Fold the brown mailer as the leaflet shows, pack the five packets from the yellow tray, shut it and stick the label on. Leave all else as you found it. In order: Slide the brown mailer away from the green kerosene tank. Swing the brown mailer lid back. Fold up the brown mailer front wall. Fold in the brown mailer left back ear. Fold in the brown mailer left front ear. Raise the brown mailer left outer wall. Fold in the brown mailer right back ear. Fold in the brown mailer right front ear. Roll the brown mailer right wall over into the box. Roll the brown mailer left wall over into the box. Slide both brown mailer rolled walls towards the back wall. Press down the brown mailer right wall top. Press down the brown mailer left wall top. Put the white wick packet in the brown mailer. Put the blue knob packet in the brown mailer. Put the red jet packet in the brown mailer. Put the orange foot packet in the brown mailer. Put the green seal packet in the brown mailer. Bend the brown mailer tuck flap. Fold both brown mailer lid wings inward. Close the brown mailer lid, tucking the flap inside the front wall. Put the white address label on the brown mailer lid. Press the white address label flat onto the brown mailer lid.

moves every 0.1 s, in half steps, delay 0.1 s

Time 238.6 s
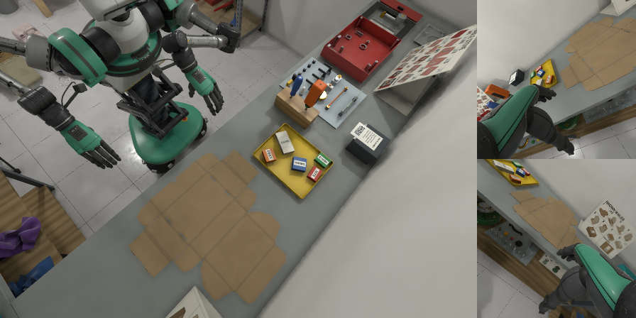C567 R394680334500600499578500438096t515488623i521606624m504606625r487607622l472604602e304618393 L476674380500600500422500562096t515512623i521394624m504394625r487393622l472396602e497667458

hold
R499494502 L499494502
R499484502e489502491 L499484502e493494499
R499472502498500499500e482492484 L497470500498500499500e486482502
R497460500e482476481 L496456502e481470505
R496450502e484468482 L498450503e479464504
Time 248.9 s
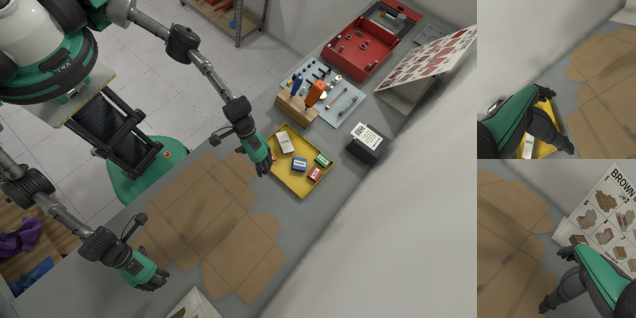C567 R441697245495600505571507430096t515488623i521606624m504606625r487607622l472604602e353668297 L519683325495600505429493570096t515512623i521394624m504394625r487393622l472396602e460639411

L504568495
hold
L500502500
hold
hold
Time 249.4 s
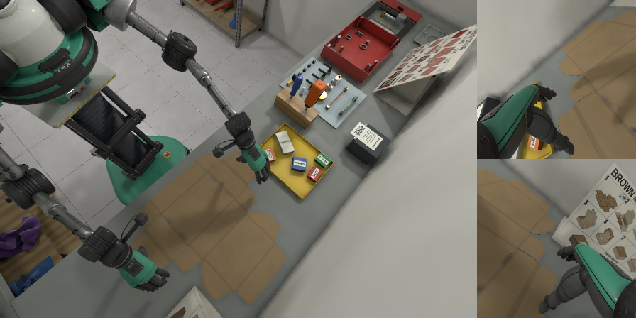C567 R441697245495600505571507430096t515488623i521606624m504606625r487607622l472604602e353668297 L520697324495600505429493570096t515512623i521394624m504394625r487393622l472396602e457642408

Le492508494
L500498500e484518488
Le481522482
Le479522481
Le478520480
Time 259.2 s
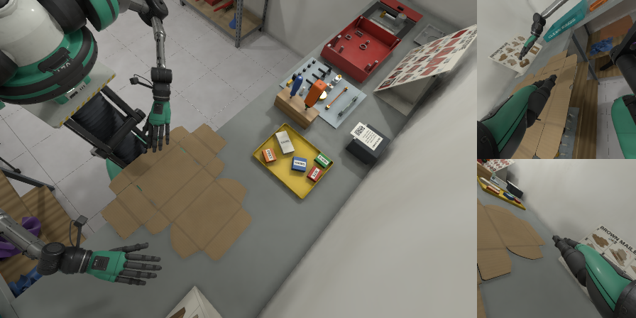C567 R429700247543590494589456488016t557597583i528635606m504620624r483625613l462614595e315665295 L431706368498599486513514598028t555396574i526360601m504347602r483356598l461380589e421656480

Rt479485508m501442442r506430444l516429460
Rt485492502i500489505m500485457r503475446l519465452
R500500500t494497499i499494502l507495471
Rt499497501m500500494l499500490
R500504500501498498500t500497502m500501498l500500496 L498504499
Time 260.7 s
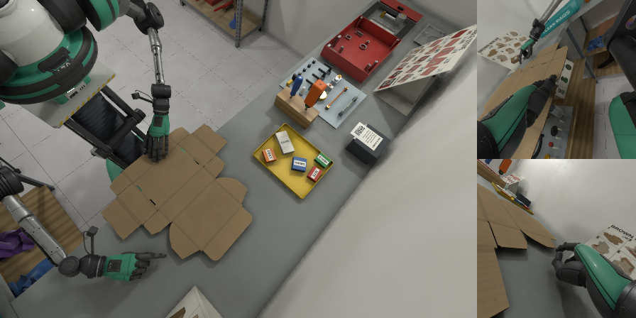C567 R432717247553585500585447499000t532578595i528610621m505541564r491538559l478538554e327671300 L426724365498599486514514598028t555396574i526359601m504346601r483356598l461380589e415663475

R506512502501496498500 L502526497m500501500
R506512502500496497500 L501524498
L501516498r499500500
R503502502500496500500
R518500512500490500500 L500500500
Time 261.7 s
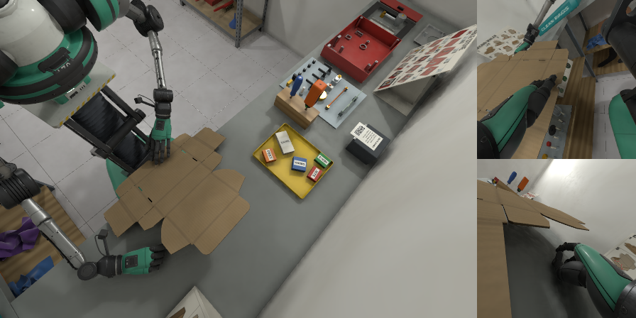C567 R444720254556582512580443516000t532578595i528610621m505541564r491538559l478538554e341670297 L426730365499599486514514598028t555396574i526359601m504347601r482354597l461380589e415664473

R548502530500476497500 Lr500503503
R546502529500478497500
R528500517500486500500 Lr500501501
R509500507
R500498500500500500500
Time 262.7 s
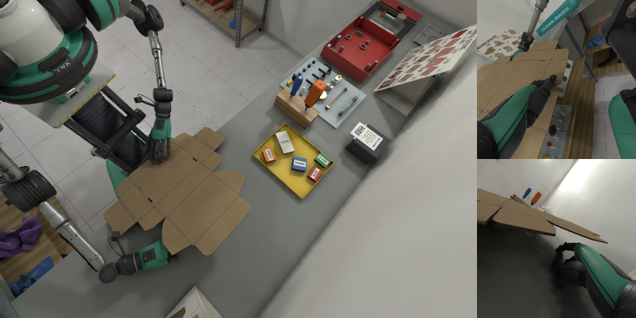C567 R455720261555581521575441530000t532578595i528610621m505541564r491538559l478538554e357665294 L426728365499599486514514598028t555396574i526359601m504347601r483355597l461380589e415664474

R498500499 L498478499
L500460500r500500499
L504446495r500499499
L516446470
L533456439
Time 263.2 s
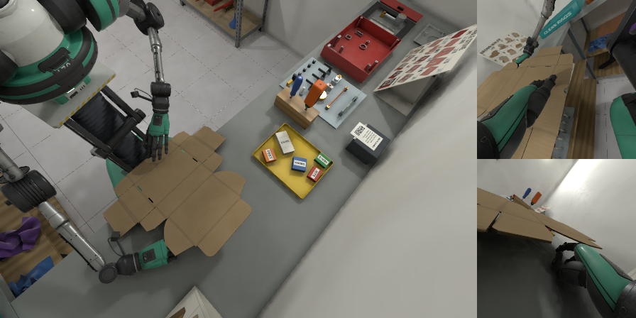C567 R454720261555581521575441530000t532578595i528610621m505541564r491538559l478538554e357665294 L427719364498599486514514598028t555396574i526359601m504347601r482355597l461380589e415663475

L545470418
L549482412
R500500500 L544498422
L532514441
L518532468
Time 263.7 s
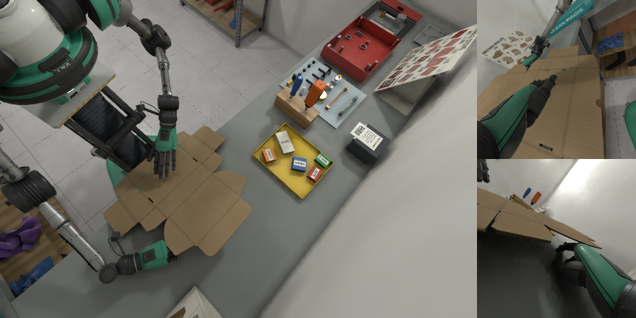C567 R455720260555581521575441530000t532578595i528610621m505541564r491538559l478538554e357665294 L438714343498599487513513598028t555396574i526359601m504347601r482355597l461380589e423672455

L506540489
L500538500
Ri501500500 L499532502m500499500
L499532502m500500501
L499534502
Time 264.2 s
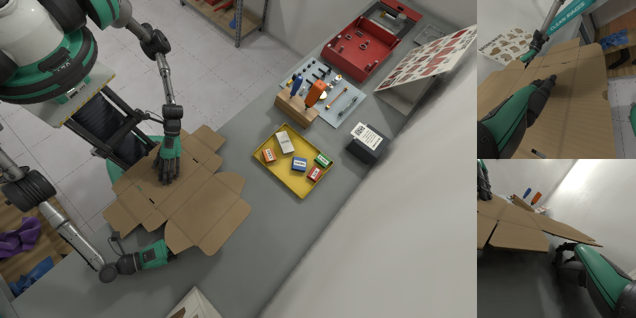C567 R454720261555581521575441530000t532578595i529610621m505541564r491538559l478538554e357665294 L440722340498599484513516598030t555396574i526359600m504344598r482352594l461380589e423673450

L496528502i500498497m500503504r501503504
Li500499498m500504506r501504505l499498497
L498518503i501499498m501505506l499498496
Ri499501500 Ll499497496
Li501499498m501505507r501505506
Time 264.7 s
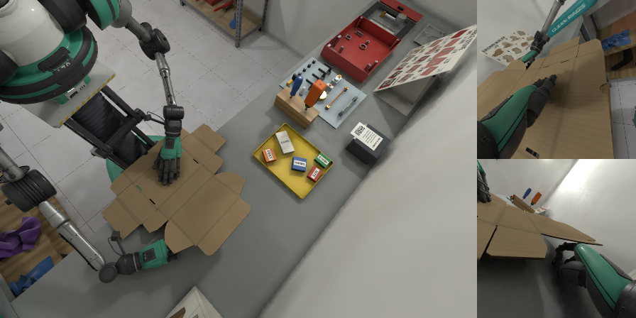C567 R454720261555581521575441530000t532578595i529610621m505541564r491538559l478538554e357665294 L440724340499598481513519597031t555396574i527357598m504343598r482352594l460379587e422674451

R501494498500498500500 Li500499497m500507508r501506507l500498497
R498474499502490497500 Li500499497r501506507l500500499
R493450502503482492500 Li500499497m500506507r501507508
R486442512503478492500i500499501 Li500499496m501508508r501507508l500500499
R477446523504476495500 Li500498495m501509509r501508508l500497496
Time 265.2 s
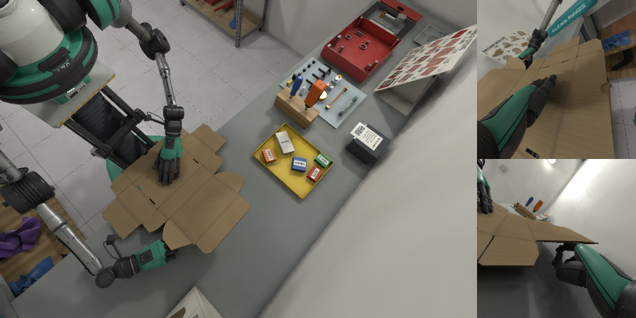C567 R454713262556578527570438535000t532578595i528610621m505541564r491538559l478538554e358664293 L440724340499598480513520597031t555396574i527357597m504343598r482353595l461380589e422674451

R468454531502476497500i501500500 Lm500510510r501508509
R461462536501478498500i501499500e458508495 Li500499500m500510511r501508509l499497495
R461472543500478500500e457508496 Li500502503r501508508
R461478546498478503500i501501499 Li500502504m501510511r502508508l499498497
R462488549495478506500 L496518505506500502500m501509510
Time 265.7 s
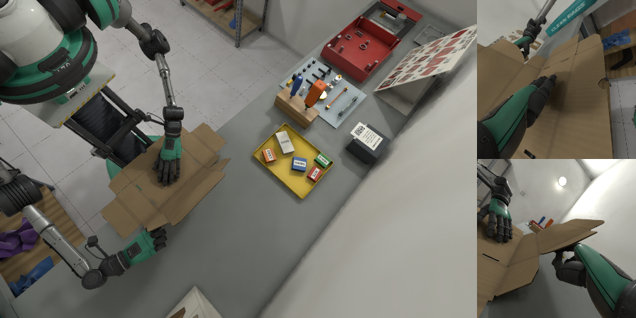C567 R445703271550577539561437548000t532578595i528608622m505541564r491538559l478538554e349665291 L440724340499598482513518597030t555396574i527356595m504345600r482355598l460379588e422674451

R465498551494478508500i502502499 L498522503500500503500i500500501m501509510
R471512553490480513500i502502499 L498526503498502503500m500510510
R474522556486486514500 L498526503498502503500m500510510
R472524555484500518500 L496526505496502502500i500501501m500510510
R468522554482510519500t501499501 L496526505496502502500m500510511
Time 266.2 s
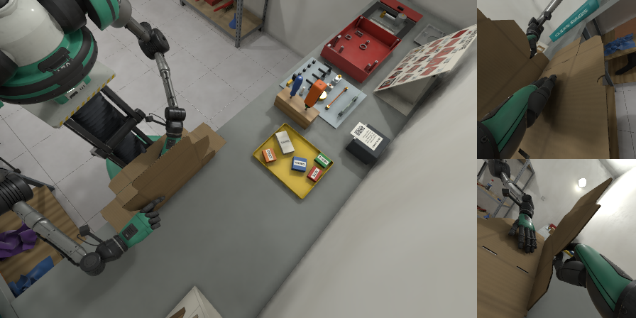C567 R436705284536585538559448562000t532580592i530611621m505541564r491538559l478538554e339667292 L440726339497596472513528595030t555396574i527356596m505347601r482356598l460379588e421674452

R465526554481516518500i499499500 L496526502498502503500m500510511
R467526545482516516500t502497503 L498526503499500504500i500500499m500510510
R478520528490510510500 L498526503503500502500m500510510r501506506
Rt502498502 Li499500500
Rt502498502 Li500500501r500505505
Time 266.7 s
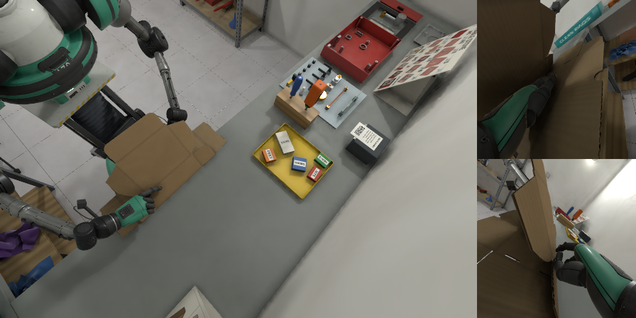C567 R428709294528593523571464561000t532578594i529609621m505541564r491538559l478538554e323668296 L439728338497593463512537592029t555396574i527357596m506347603r484357599l460379588e420673454

Li500500501m499509509
Lm498509509r499505505
Rt502498502e506514518
Re516528538 Li500499499r499504505
Rt503498502e523534551 Lm498508508r499504505
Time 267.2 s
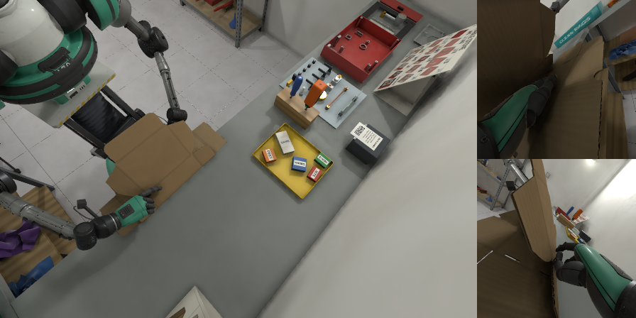C567 R428709294528593523571464560000t532578594i529610621m505541564r491538559l478538554e324669297 L439728338497593463512537592029t555396574i527356597m505347602r483356599l460379588e420673454

Re528534555 Lr499504504
Re532530556 Li500501501r499504504
Re528522545 Lm498509509
Rt502497502 Li500501501r498504504
hold
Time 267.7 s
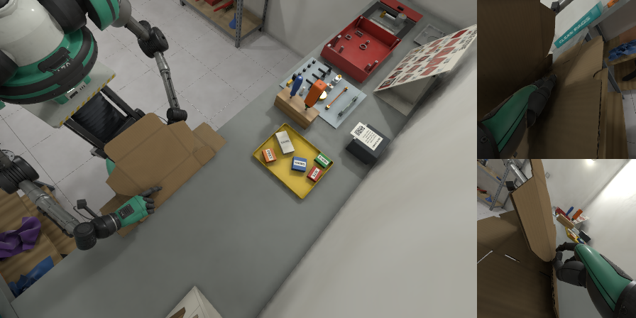C567 R428709294528593524571464560000t533578594i529610621m505541564r491538559l478538554e331677310 L439729338497593463513537592030t555396574i527356596m505347602r483356598l460379587e420673454

Lm498509509
Rt502497503 Lm498509509
Li500501501r499503504
hold
Li500501500m498509509
Li500501501
Rt501497503 Lr499504504
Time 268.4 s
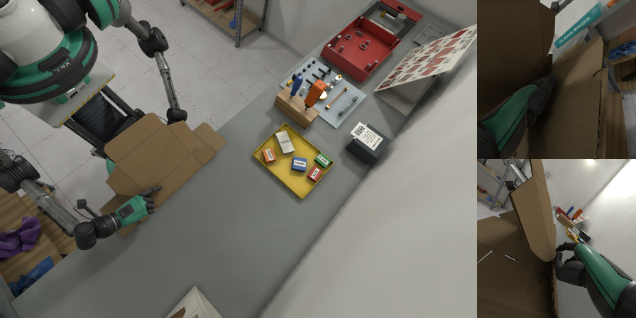C567 R428709294527593523571464560000t533578594i529610621m505541564r491538559l478538554e331677310 L439729338497593463513537592030t555396574i527356596m505346602r482355598l460379587e420674454

Li500502502
hold
Lr499503503
Li500502502
Li501501501
Lr499503503
Lm498509510
Ll500500499
Li500501502
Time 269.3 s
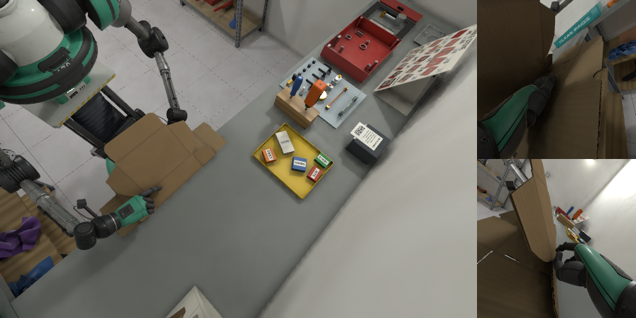C567 R428709294527593523571464560000t533578594i529610621m505541564r491538559l478538554e331677310 L439729338497593463513537592030t555396574i527356596m504346602r482355598l460379588e420674454

Lm497508508l500501500
Li500502503l500498497
Rt502497504
Lm498509509l500497496
hold
Lr499502502l499497496
Rt501497502 Li500502502l499497495
Ll499497497
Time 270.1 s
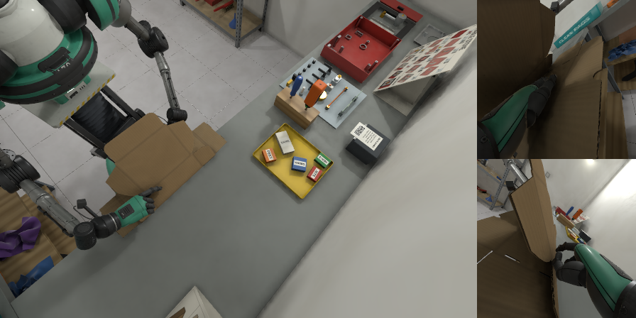C567 R428709294527593523571464560000t533578595i529610621m505541564r491538559l478538554e331677310 L439729338496593463513537592029t555396574i527356597m504346602r482355598l460379587e420673454

Lr500502503
hold
Lm498510509
Lr500502502
Ll500501501
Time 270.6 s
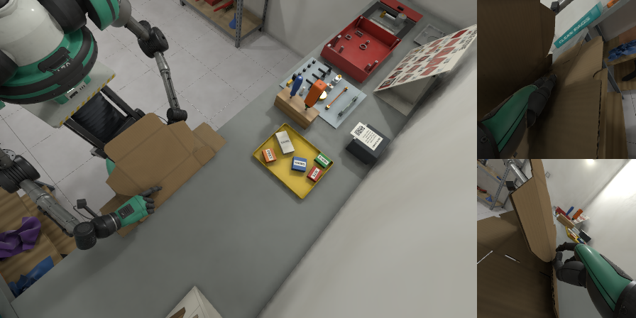C567 R428709294527593523571464560000t533578595i529610621m505541564r491538559l478538554e331677310 L439729338496593463513537592029t555396574i527356597m504347602r482355598l460376584e420673454

Lm498510510
Lm498511511
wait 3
R511492483505492494500
R524482466511484486500
R534482450515488481500 Li500502503
R533492445516496482500t501500500
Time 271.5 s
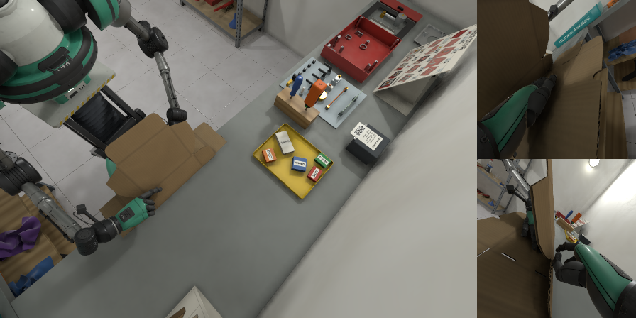C567 R430707291530591528566459563000t533576596i529610621m505541564r491538559l478538554e336676307 L439729338496593464513537592029t555396574i527356597m504347602r482355597l460377585e420674454

R513502442510506490500t500501499 Lm498511511
R486508440502514497500 Li500503503
R464506439499522502500t499502498 Li499504504
R451500436498528503500 Li499503503
R437492435494534508500 Li500502502
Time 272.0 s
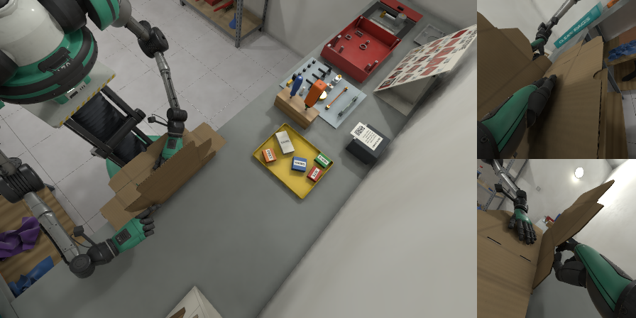C567 R431707277539586532567449555000t533577596i529610621m505541564r491538559l478538554e340673302 L439728338496593463513537592029t555396574i527357597m504347602r482355598l460377585e420674454

R427486437493538512500
R421480442493538515500
R419474454493536515500e430500524 L501512506m498510511
R422462489492530519500e427498534 L498496509512500501500
R429452528493522525500e425494537 L496476515514502501500i500502502
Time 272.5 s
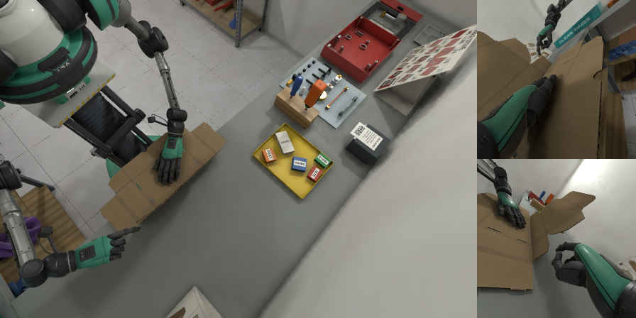C567 R411702260538592514586460532000t533578595i529610621m505541564r491538559l478538554e322674306 L439728338496593464513537592029t555396574i527357597m504347602r482355598l460377585e420673454

R445454563492512527500 L496464525513502500500i500501500m499509509r500501500
R463466585493504525500 L493462538511500499500i500499498m501508507r500499499
R487480600495498519500 L489468563508498499500i500498498m501504503r500498498e489478555
R507494605498492516500 L487480584508496499500m502495495
R527504601499488512500 L484488594507496501500m501492492
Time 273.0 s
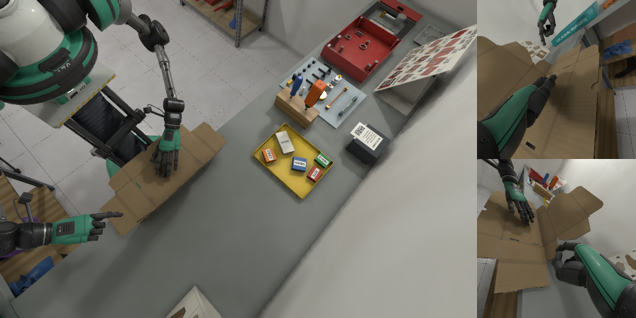C567 R398693276519598504595480525000t533578595i529610621m505541564r491538559l478538554e305672316 L437720347496596471513529595023t555396574i527357597m503358613r482356598l460377585e420670462

R545512592498484509500e518508504 L486488596507496501500m501492492
R562518582499482504500e537516496 L486490596507496501500m500494493
R571524574500482503500e550518491 L486490588507496501500
R575528570500482503500e557518489 L489494555
R576532565499480502500e563518491 L497498520
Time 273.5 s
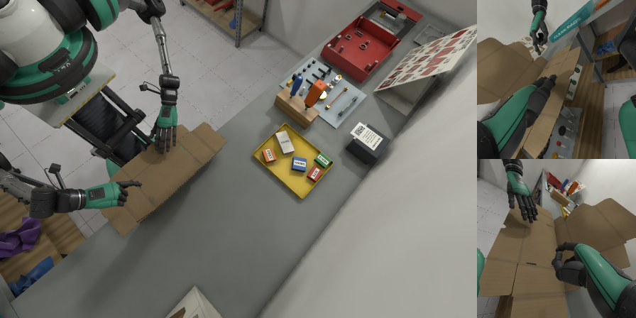C567 R411697300511599504592488538000t533578595i529610621m505541564r491538559l478538554e311675317 L434717372498597477509523597029t555396574i527357597m504348603r482355597l460377585e418654484

R573548556499478502500e567516492
R566558542498476503500e566512491
R543540524498484503500
hold
hold
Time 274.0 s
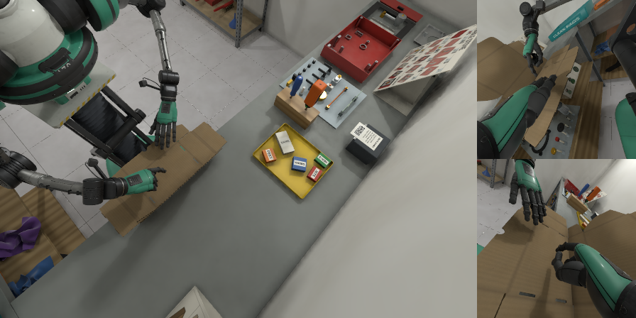C567 R427708313506600504584492554000t533578595i529610621m505541564r491538559l478538554e327678314 L433717374498597477509523597029t555396574i527357597m504347602r482355597l460377585e418651485

R498500499501500498500
hold
hold
R502500497 L502500497 B499501500
R505500494 L502498494 B497502500
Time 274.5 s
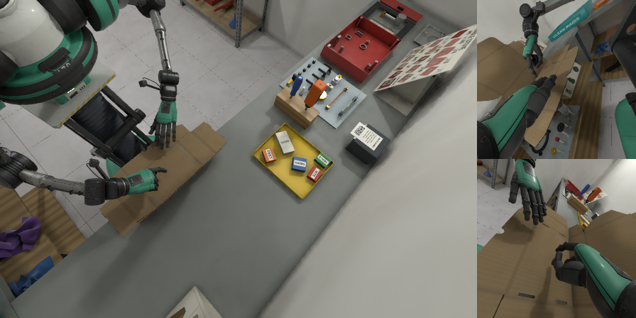C567 R428708313507600504583492554000t533578595i529610621m505541564r491538559l478538554e327678314 L433717374498597477509523597029t555396574i527357597m504347602r482355597l460377585e418651485

R505498491 L505498491 B495503500
R507498488 L507498488 B493504499
R509498482 L508500483 B491505499
R512500479 L511500480 B490505499
R513500477 L513498477 B489506499
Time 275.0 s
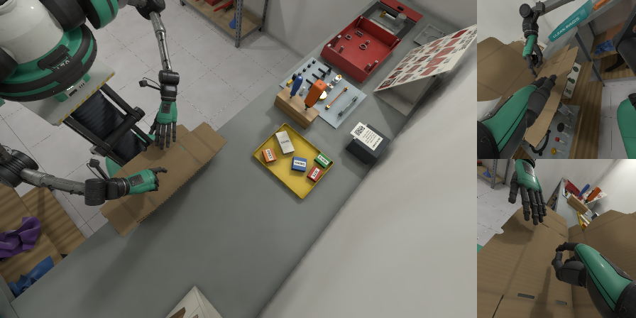C567 R428708313507600505584492554000t533578595i529610621m505541564r491538559l478538554e327678316 L433717374498597478509522597029t555396574i527357597m504347602r482355597l460377585e417654486

R514498476 L514498476500498500500 B487507498
R516498477 L514498476 B486508498
R516498477 L513500477 B486508499
R515500474500498500500 L514498476 B486508499
R517500472 L515498474 B487508499
